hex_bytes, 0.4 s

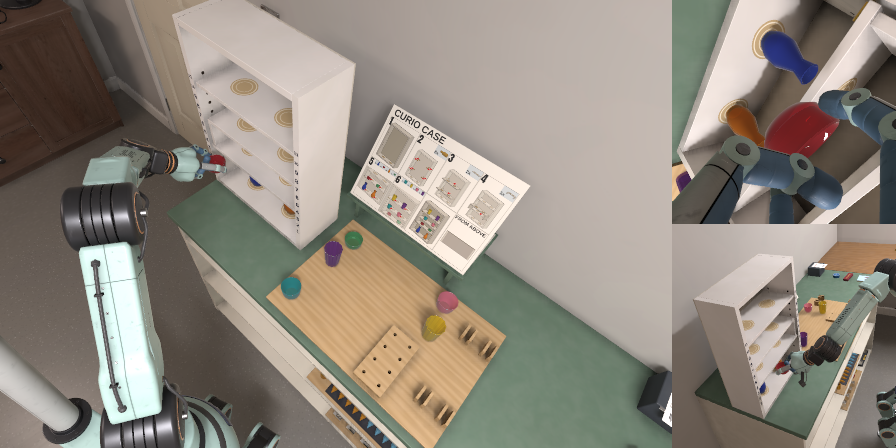R -302 863 785, 49 69 54, 46 -73 50, 51, tips 0 28 102, 32 18 147, -32 16 147. Base. Camera 1071, 5 82 57, 100 -7 0

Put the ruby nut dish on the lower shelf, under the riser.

84282B840800800800BEF800800800800800800800800800800800800
